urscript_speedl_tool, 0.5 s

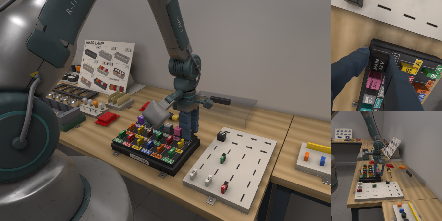R 30 465 637, -3 100 -4, -58 -5 -82, 34. Base. Camera 504, -5 49 87, 100 9 0

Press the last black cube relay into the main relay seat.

speedl(in_tool([0.001, 0.004, -0.042, 0.00, 0.00, 0.00]), a=5)
rq_move(163)
set_base([0.000, 0.000, 0.000])
